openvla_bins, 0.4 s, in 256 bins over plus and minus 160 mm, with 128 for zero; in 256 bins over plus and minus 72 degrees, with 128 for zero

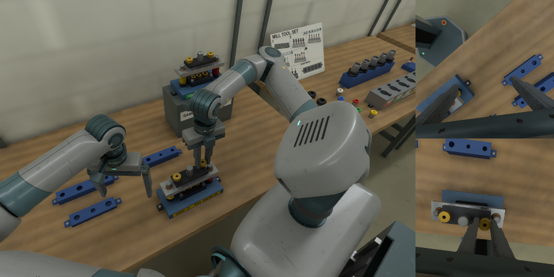R -18 83 880, -5 69 72, 87 -32 36, 27. L -249 165 774, -4 69 72, -100 -2 -4, 128. Base. Camera 862, 5 -69 -72

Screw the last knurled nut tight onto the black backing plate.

128 133 135 128 128 128 1 128 128 128 128 128 128 255 128 128 128
